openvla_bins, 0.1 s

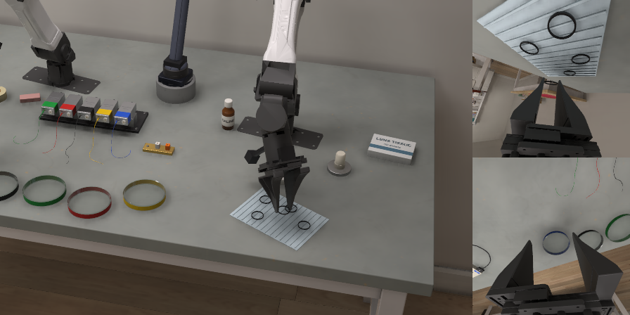R -571 -109 1722, 2 78 63, 92 23 -31, 75. L 94 98 1597, 19 98 -6, 95 -16 28, 25. Camera 1079, 2 -80 -60

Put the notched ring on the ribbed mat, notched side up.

128 128 128 128 128 128 255 128 130 129 129 128 128 81
